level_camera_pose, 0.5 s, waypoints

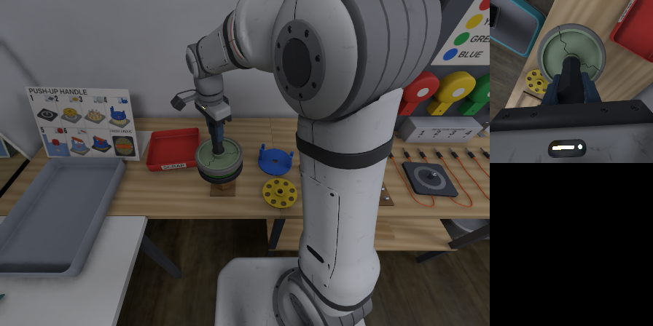R -88 452 479, 0 100 0, -63 0 78, 32. Base. Camera 742, 0 78 63, 100 0 0
R478613370500600500437500578032 B500500500

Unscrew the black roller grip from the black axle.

R478613370500600500401500483000
